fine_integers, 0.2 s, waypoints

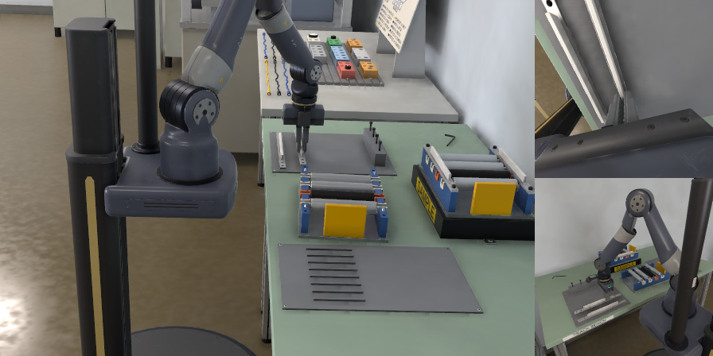R 356 253 31, 0 0 -100, 100 0 0, 5. Base. Camera 184 -1636 756, 4 92 -40, 100 -3 4
35557,25272,3056,22147,22236,23,520,0,0,0

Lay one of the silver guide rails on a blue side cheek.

35769,24713,6896,22155,22242,40,4,-1,2,0
